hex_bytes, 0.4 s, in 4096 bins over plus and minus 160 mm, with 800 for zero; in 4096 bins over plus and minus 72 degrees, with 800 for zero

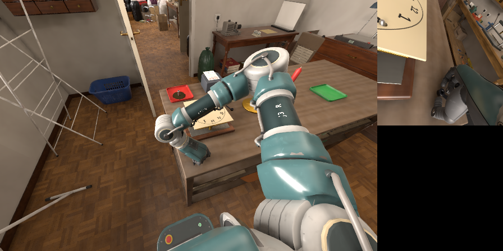R 33 511 247, 0 100 0, 98 0 -19, 15, tips 17 26 106, 17 67 107, 6 44 74, -10 40 66, -22 39 60. Base. Head -20 50. Camera 1356, 0 77 64, 100 0 0

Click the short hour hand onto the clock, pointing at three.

7F77FB7DA800800800D838008008008017F4804800800800800800800800800800800800800800800
